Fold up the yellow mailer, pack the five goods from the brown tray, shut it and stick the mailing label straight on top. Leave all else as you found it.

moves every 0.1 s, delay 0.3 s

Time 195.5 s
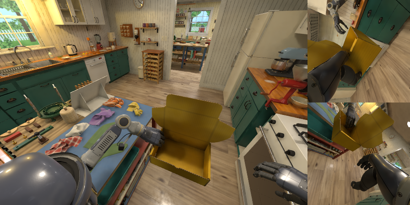C536 R600617287509592537440475576056t515511624i521582625m504582625r487583622l473585609e597615187 L505634341540586532417518553003t511463621i519444623m505445626r488444622l472443610e416623291 E526536

B542499500
B545499500
B547499500
B549499500
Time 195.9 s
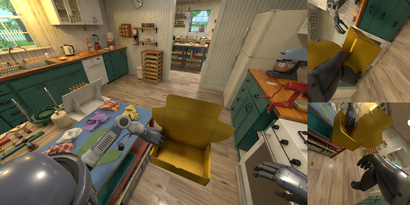C536 R600617286509592537440475576056t515511624i521582625m504582625r487583622l473585609e597615187 L505634341540586532417519553003t511463621i519444623m505445626r488444622l472443610e416623291 E526536

B551499501
B554499501
B555499500
B557499500
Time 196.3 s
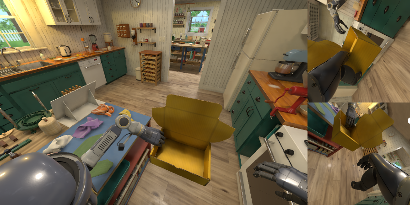C536 R600617286509592537440475576056t515511624i521582625m504582625r487583622l473585609e595615184 L505634341540586532417519553003t511463621i519444623m505445626r488444622l472443610e415623288 E526536

B558499500
B559498500
B560498500
B562499501
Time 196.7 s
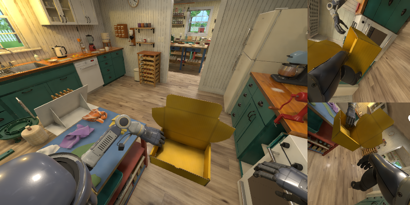C536 R600617286509592537440475576056t515511624i521582625m504582625r487583622l473585609e597615187 L505634341540586532417518553003t511463621i519444623m505445626r488444622l472443610e416623291 E526536

B563499501
B563499500
B563499500
B564499500
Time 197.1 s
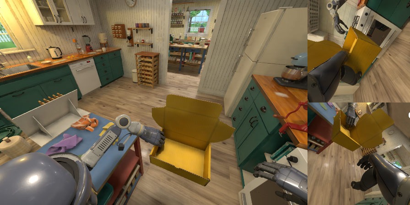C536 R600617286509592537440475576056t515511624i521582625m504582625r487583622l473585609e595615184 L505634341540586532417518553003t511463621i519444623m505445626r488444622l472443610e414623288 E526536

B564498500
B564498500
B564499501
Lt500479491m500510495r500502500l500502499 B563499501
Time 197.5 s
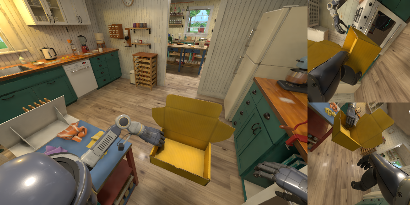C536 R600616286509592537440475576056t515511624i521582625m504582625r487583622l473585609e595615184 L505634341540586532417519553003t511463621i519444623m505445626r488444622l472443610e415623287 E526536

B563499500
B562499500
Lr500503499 B561499500
B560498500
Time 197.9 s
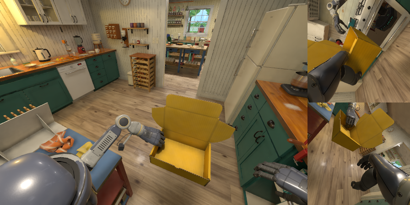C536 R600617286509592537440475576056t515511624i521582625m504582625r487583622l473585609e597615186 L505634340540586532417519553003t511463621i519444623m504445626r488444622l471443609e416623290 E526536

B559498500
B558499501
B557499501
B555499500
